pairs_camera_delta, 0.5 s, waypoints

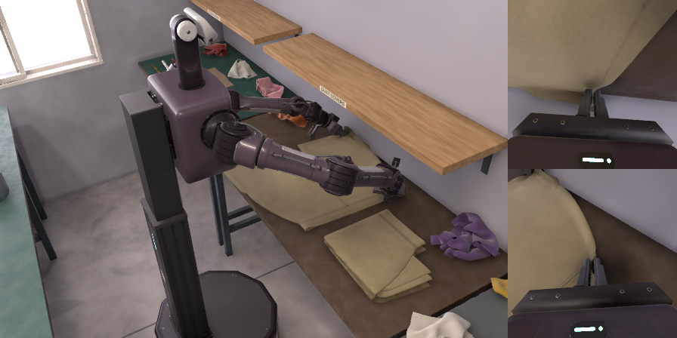R 495 83 1782, 21 17 96, 96 14 -24, 6. L 389 -158 2120, 70 36 61, -42 -49 77, 6. Base. Camera 1176, -7 -80 -59

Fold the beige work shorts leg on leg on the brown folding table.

R: position x=-6 y=+4 z=+4 rotation rx=-0.7 ry=-0.1 rz=+0.3 grip=+1 | L: position x=+2 y=+7 z=-2 rotation rx=-0.2 ry=-0.1 rz=+0.5 grip=+1 | base forward=+0 left=+0 turn_left=+0.0
